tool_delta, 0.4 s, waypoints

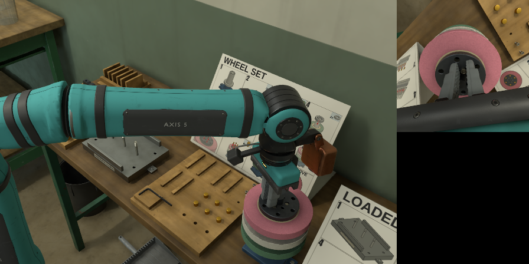R 152 637 569, 0 100 0, -37 0 93, 13. Base. Camera 1644, 0 62 78, 100 0 0

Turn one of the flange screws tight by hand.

R499503500500501568495 B500500500
